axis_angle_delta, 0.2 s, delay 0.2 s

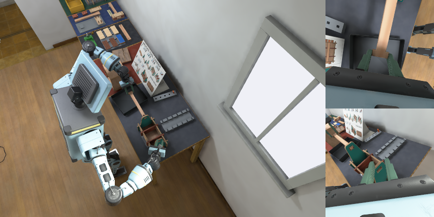R 422 -370 268, 57 68 -47, 77 -64 0, 27. L 423 168 196, 1 -34 -94, -100 -1 0, 41. Base. Camera 172 -882 1791, 23 43 -87, 88 -48 0

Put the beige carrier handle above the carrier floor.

right position: 0.0 0.0 0.0
left position: 0.0 -0.8 0.0; rotation: -0.96 0.03 -0.27 0.2; gripper: 3.1
base: 0.0 0.0 0.0
